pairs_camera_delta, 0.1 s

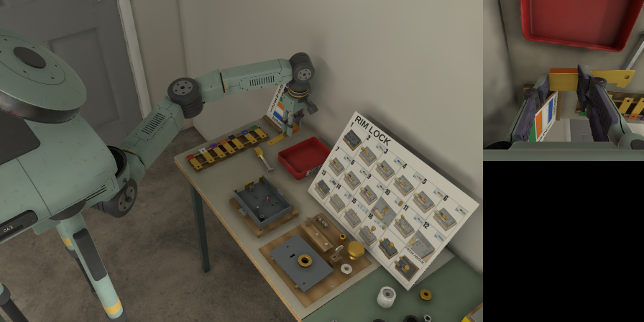R 176 -121 1542, -2 66 75, -78 46 -43, 39. Base. Camera 1106, -1 -70 -72

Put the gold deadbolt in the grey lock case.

position x=-29 y=+16 z=-38 rotation rx=-0.7 ry=-9.3 rz=-9.9 grip=-10 | base forward=+0 left=+0 turn_left=+0.0
